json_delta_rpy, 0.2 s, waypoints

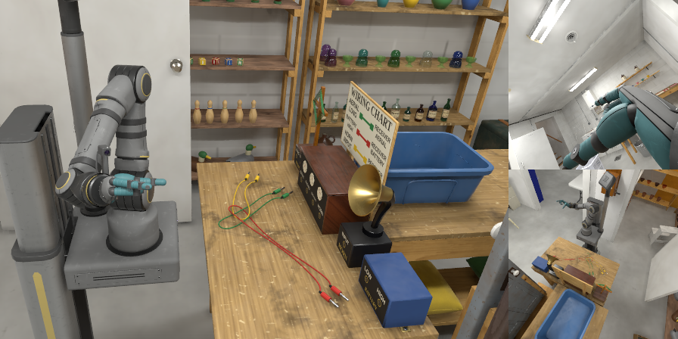R 134 -310 435, 97 -20 10, -22 -87 43, 61, tips 13 -11 103, 13 89 104, 5 37 63. Base. Camera 166 -1002 847, 18 86 -48, 98 -18 6

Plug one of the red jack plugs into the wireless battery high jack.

{"arm": {"position": {"x": -1.2, "y": 0.1, "z": 0.2}, "rotation": {"roll": -0.1, "pitch": 0.0, "yaw": -0.1}, "grip": 0.75, "thumb": {"thumb_x": -0.1, "thumb_y": 0.3, "thumb_z": 0.1}, "index": {"index_x": 0.7, "index_y": 0.2, "index_z": 0.4}, "middle": {"middle_x": 0.0, "middle_y": 0.1, "middle_z": 0.0}}, "base": {"forward": 3.9, "left": -9.4, "turn_left": -0.3}}
